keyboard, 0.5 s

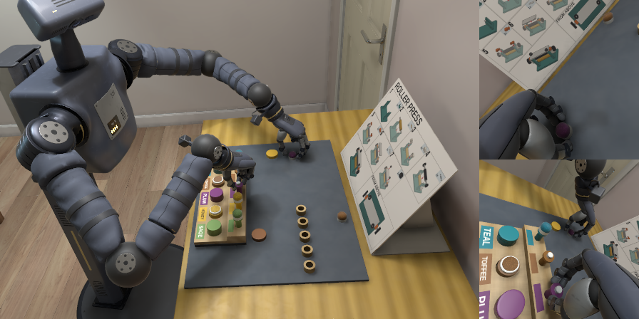R -72 767 884, 1 100 1, 63 -1 77, 17, tips 15 31 124, 24 62 125, 6 64 125, -10 43 56, -22 41 51. L 100 821 1077, -1 100 0, -94 0 33, 32, tips 15 -23 124, 23 -70 125, 6 -70 125, -10 -40 66, -22 -39 60. Base. Camera 848, -5 61 79, 100 9 0

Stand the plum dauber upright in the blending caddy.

R> r13 z13 thumb -1 -19 3 index 1 14 2 middle 0 14 2 ring 0 -1 2 L> x15 thumb 0 -5 0 index 0 6 0 middle 0 8 0
